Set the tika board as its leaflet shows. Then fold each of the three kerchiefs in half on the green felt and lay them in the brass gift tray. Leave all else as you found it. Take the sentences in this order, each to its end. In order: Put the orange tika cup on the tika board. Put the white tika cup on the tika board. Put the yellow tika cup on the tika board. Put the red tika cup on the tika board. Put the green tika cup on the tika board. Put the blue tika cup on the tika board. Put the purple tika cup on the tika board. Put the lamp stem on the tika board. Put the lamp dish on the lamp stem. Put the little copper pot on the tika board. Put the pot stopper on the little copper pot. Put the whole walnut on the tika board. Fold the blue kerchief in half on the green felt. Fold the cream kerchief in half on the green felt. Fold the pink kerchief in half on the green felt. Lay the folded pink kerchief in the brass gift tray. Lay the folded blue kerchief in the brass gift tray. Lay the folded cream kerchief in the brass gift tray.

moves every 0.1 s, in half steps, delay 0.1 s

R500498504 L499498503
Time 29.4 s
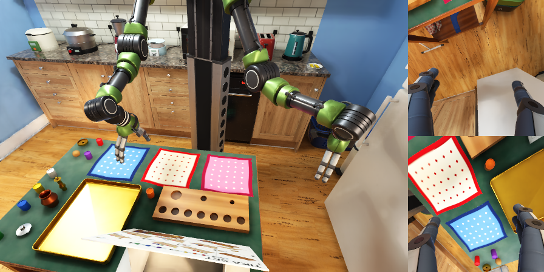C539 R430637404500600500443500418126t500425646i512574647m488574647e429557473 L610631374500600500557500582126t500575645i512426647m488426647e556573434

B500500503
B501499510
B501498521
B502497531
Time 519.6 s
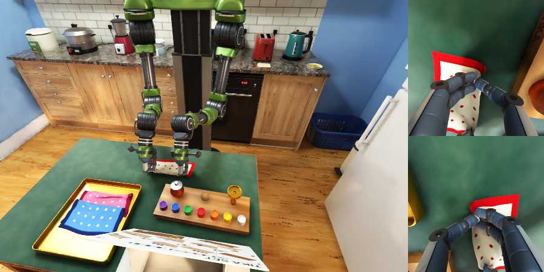C539 R439674410500600503518497598000t500495642i512506644m488505644e429644507 L477674405500600502488502401000t500506642i512493645m488493644e519645493

R503452516498502500500 L502452514498500500500
R503450516498502500500 L502452514
R503452518498502500500 L503450516
R503452518498502500500 L503450518
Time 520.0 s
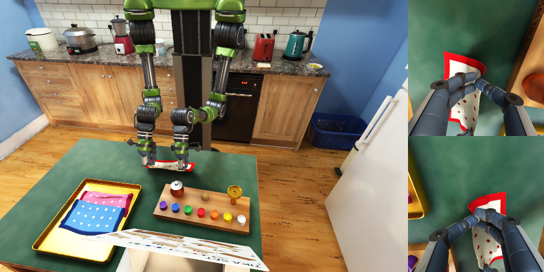C539 R439666412500600502519498598000t500495642i512506644m488505644e430644507 L477667406500600501488501401000t500506642i512493645m488493644e518644493

R503452520 L505452517
R503452522498502500500 L505452519500498500500
R501452522 L505452521
R502454524 L504454524
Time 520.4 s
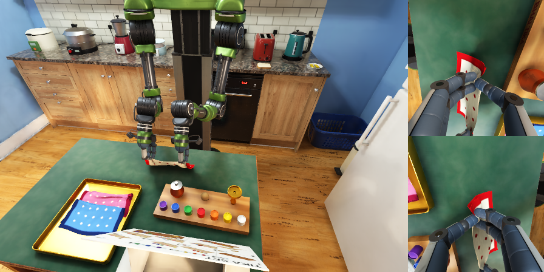C539 R440659415500600500520500598000t500495642i512506644m488505644e430644507 L478659409500600500488500401000t500506642i512493645m488493644e518644492

R502454526500502500500 L504454526500498500500
R504456528 L504456526
R504458528500502500500 L504456528500498500500
R505458530500502500500 L504458528500498500500
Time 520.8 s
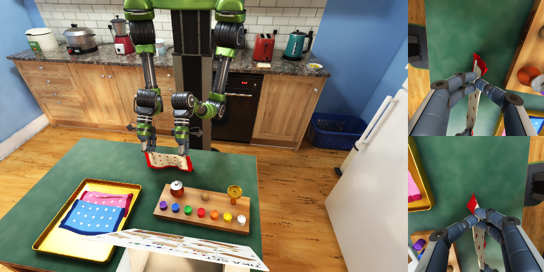C539 R440652419500600500521500598000t500495642i512506644m488505644e431644506 L478652413500600500489500401000t500506642i512493645m488493644e517644492

R505462530 L506462527
R504468528500502500500 L506468525500498500500
R503476522 L503476522500498500500
R503482516500502502500 L503482518
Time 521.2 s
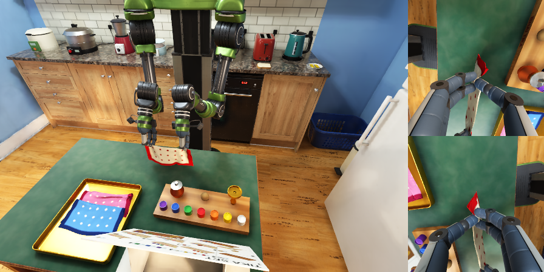C539 R441646423500600500522500598000t500495642i512506644m488505644e431644506 L479646417500600500490500400000t500506642i512493645m488493644e516644492

R502488510
R501494506
hold
L500498502
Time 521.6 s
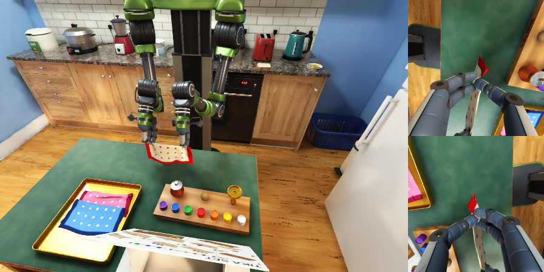C539 R441644424500600500522500597000t500495642i512506644m488505644e432644506 L479645418500600500491500400000t500506642i512493645m488493644e516644492

hold
hold
L500498502
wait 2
B501498500
B505492500
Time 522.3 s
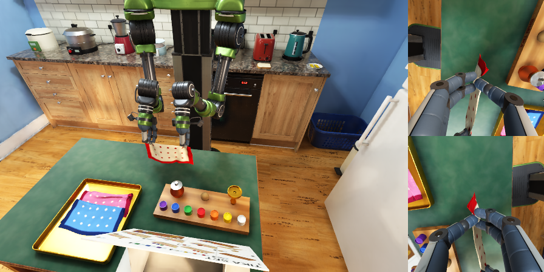C539 R441644424500600500522500597000t500495642i512506644m488505644e432644506 L479644418500600500491500400000t500506642i512493645m488493644e516644492

B511481500
B518469500
B524459500
B528452499
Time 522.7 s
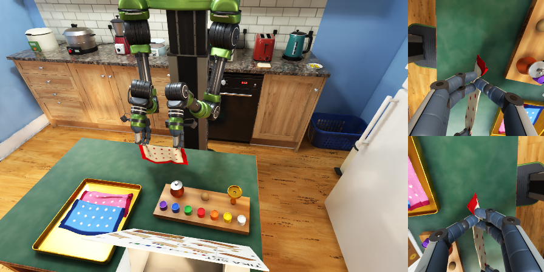C539 R432644420499600500522500597000t500495642i512506644m488505644e424644503 L470644414499600500491500400000t500506642i512493645m488493644e508644489

R496500501500500498500 B531448499
R501498504 B532446499
B531447500
B529450500
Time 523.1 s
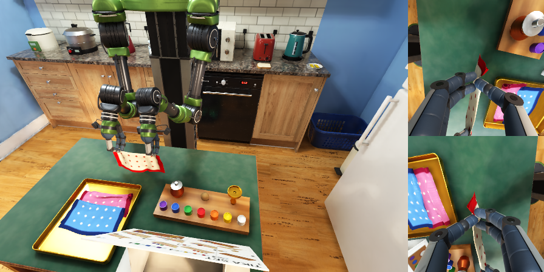C539 R406645411500600500523500597000t500495642i512506644m488505644e400644494 L444645404500600500491500400000t500506642i512493645m488493644e484644480

B526456499
B521464499
B515473500
B509484500
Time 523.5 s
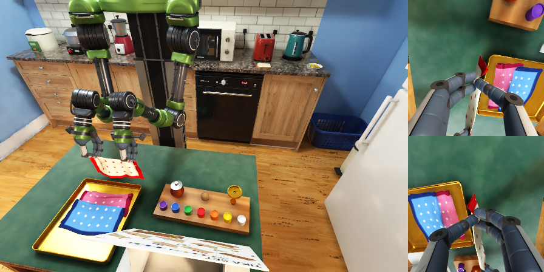C539 R385645403501600500523500597000t500495642i512506644m488505644e379644486 L424645397500600500490500400000t500506642i512493645m488493644e463644472

hold
hold
hold
hold
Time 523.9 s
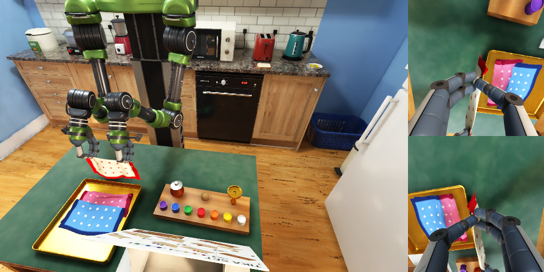C539 R384644403500600500523500597000t500495642i512506644m488505644e374644485 L422644396500600500490500400000t500506642i512493645m488493644e459644470

hold
hold
hold
hold
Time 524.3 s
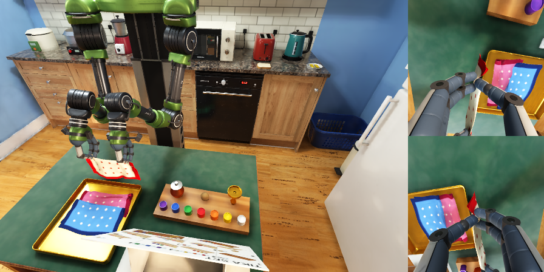C539 R383645402500600500523500597000t500495642i512506644m488505644e374644484 L422645396500600500490500400000t500506642i512493645m488493644e459644470

hold
hold
hold
hold
R499498494 L499498494
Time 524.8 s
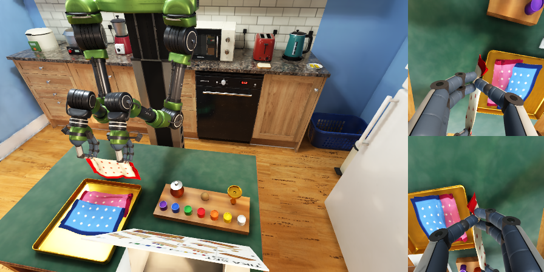C539 R384644402500600500523500597000t500495642i512506644m488505644e374644485 L422644396500600500490500400000t500506642i512493645m488493644e459644470

R496496487 L496496487
R494496475498500500500 L494496475498500500500
R490496463 L490496463
R488496451496500501500 L488496451496498501500
